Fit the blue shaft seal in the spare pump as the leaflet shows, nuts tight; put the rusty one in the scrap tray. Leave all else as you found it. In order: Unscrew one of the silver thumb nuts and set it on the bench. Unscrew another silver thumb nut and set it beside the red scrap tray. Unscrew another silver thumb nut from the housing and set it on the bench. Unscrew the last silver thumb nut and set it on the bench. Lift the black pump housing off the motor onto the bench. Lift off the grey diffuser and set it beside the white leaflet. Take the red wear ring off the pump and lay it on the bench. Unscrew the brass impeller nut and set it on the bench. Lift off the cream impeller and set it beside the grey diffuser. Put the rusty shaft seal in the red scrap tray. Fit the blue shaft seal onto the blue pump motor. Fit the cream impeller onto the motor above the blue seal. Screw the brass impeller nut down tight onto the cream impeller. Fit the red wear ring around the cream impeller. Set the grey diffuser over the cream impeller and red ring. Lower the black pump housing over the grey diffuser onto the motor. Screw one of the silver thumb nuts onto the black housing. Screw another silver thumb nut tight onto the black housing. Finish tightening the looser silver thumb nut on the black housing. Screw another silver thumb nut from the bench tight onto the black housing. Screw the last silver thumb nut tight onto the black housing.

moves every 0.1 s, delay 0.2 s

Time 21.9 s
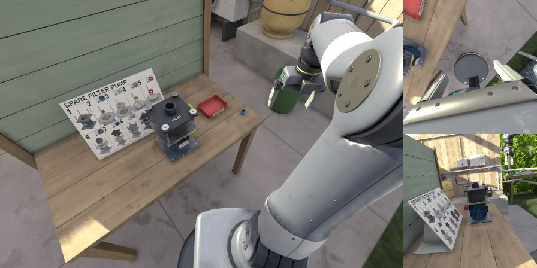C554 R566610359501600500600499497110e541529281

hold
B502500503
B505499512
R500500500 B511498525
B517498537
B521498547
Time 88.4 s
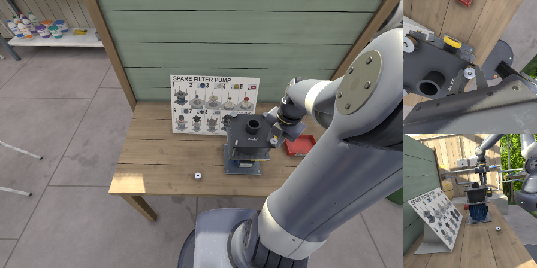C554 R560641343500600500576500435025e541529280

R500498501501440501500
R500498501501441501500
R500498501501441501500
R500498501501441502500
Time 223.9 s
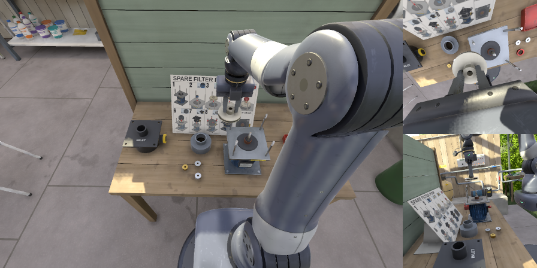C554 R517623365501600500600499499029e531530287

R452530510
R455533510
R459537510
R462541509
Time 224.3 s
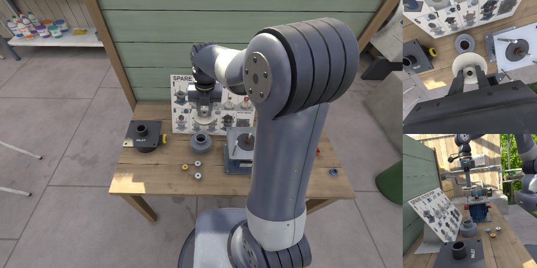C554 R494634369501600500600499499029e522535298

R464545508
R468548507
R474550506
R478553505
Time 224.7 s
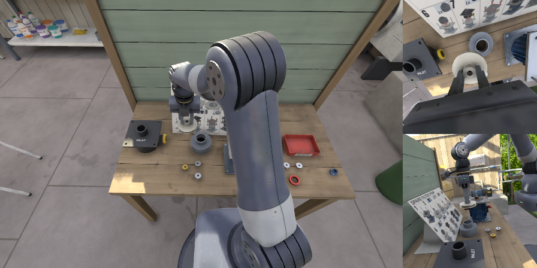C554 R477653373500600500600500499029e511545310

R483554504
R488555503
R493554501
R497547500
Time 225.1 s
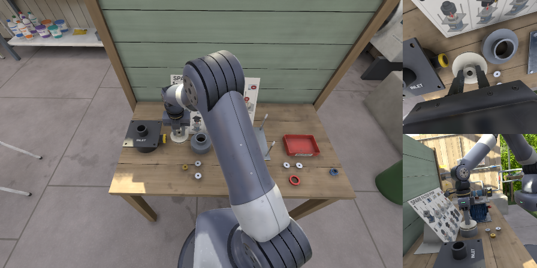C554 R467677375500600500600500500029e501558321

R499533500
R500520500
R501511499
R501506499
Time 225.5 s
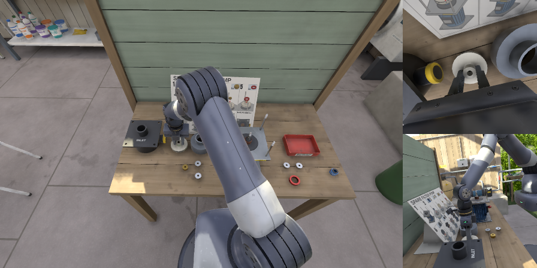C554 R466696375500600500600500500029e495571328

R501502499
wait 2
R501500499
R502499499500500500521
hold
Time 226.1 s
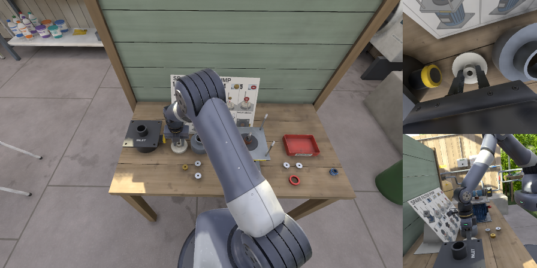C554 R465698376500600500600500500029e494573330

hold
hold
R501497499
R500489499
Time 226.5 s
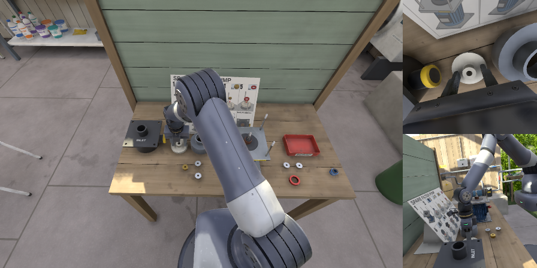C554 R466698375500600500600500500050e494573329

R502478499
R508464497
R517454496
R525451494
